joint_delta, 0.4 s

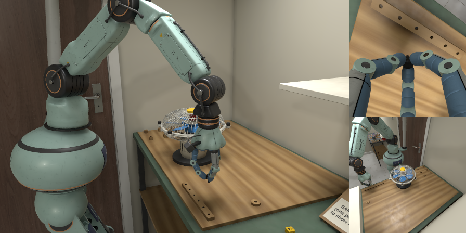R joints 49 43 93 6 41 -143, 351 -416 101, 0 0 -100, 1 100 0, 8, tips 0 -11 146, 11 6 146, -11 7 146. Torso joints 307. Base. Camera 18 -1115 494, 31 91 -27, 94 -33 -3

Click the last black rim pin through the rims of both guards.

R407410569492518600503t500520488i475486481m525485481 B500500500
